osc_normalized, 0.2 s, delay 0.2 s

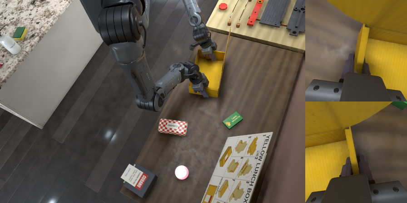R 308 -93 826, 39 -19 -90, -27 -96 8, 19. L 370 150 822, 39 -9 -92, -25 -97 -1, 13. Base. Camera 230 -734 2015, -17 45 -88, 98 3 -17

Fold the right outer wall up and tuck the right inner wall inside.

[0.000, 0.000, 0.000, 0.002, 0.004, 0.004, 0.83, 0.000, 0.000, 0.000, 0.000, 0.000, 0.000, 0.80, 0.000, 0.000, 0.000]
